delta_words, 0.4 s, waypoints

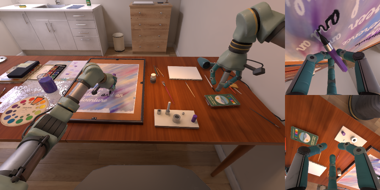R 324 330 425, 0 100 0, -100 0 5, 34, tips 0 -25 146, 22 13 147, -22 13 147. L -189 496 643, 14 77 63, -97 0 23, 10, tips 0 20 146, 5 -8 143, -6 -8 142. Base. Head 0 42. Camera 1309, 0 67 74, 100 0 0

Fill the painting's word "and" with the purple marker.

R right 0 open 1t500500500i500500500m500501500 L right 8 away 1 close 10t500477487i485516487m515510489 B500500500
